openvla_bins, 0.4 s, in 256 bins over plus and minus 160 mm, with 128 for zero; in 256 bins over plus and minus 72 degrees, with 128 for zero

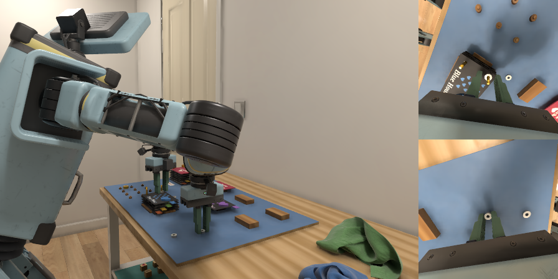R -20 245 823, 0 99 12, -86 5 -50, 15. L -174 180 1082, -1 99 11, 61 -9 79, 28. Base. Camera 358, 1 -99 -11

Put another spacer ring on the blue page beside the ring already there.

110 98 146 128 128 128 0 135 95 137 128 128 128 65 128 128 128
